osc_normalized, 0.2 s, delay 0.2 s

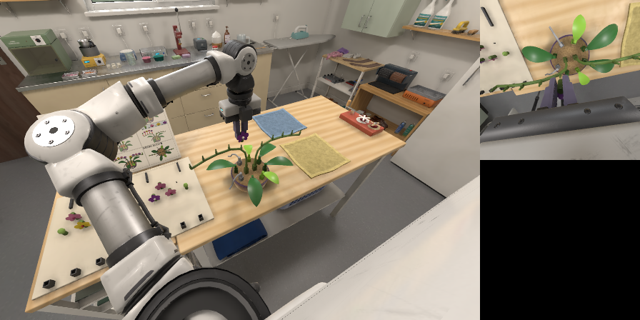R 653 -243 253, 1 -2 -100, 0 -100 2, 12. Base. Camera 242 -36 606, 62 -31 -72, -45 -89 0

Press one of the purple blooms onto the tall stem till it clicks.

[-0.001, -0.001, -0.032, 0.003, 0.006, -0.007, 1.00, 0.000, 0.000, 0.000]
